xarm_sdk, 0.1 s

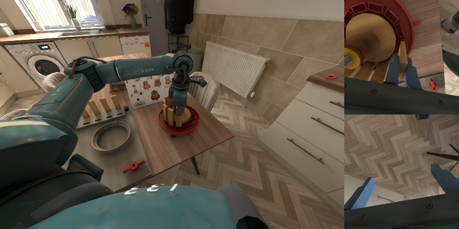R 327 -352 342, 0 0 -100, 0 100 0, 110. L 462 173 168, -1 0 -100, -93 -37 1, 11. Base. Head 26 43. Camera 104 36 506, 66 32 -68, 43 -90 0
right.set_servo_cartesian([327.3, -352.5, 342.1, -180.0, 0.0, -180.0])
right.set_gripper_position(850)
left.set_servo_cartesian([462.4, 173.1, 167.5, 179.7, 0.2, -68.5])
left.set_gripper_position(86)
base.move(0.0, 0.0, 0.0)
head.move(25.7, 43.0)

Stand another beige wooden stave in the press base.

right.set_servo_cartesian([327.1, -352.4, 342.3, -180.0, 0.0, -180.0])
left.set_servo_cartesian([465.3, 175.6, 165.5, 180.0, 0.1, -68.5])
left.set_gripper_position(1)
base.move(0.1, 0.1, 0.0)
head.move(25.6, 43.0)
